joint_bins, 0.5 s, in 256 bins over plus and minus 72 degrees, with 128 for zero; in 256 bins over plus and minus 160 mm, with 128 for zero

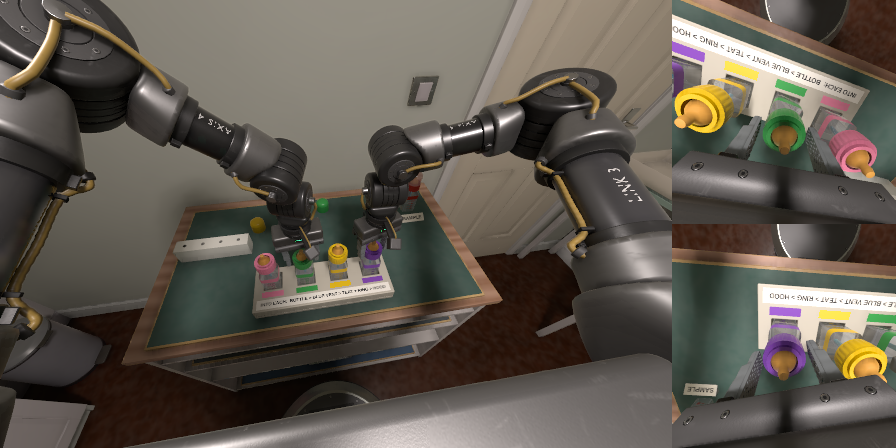R joints 102 23 -110 114 -72 4 162, 465 -159 144, 0 0 -100, -31 95 0, 61. L joints 118 -5 -132 106 -41 16 -156, 463 31 145, 0 0 -100, -12 99 0, 61. Torso joints 759. Base. Camera 128 -11 643, 66 -9 -75, -14 -99 0

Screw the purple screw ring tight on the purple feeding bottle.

134 126 117 129 139 129 34 142 121 134 140 127 113 125 218 142 128 128 128 128
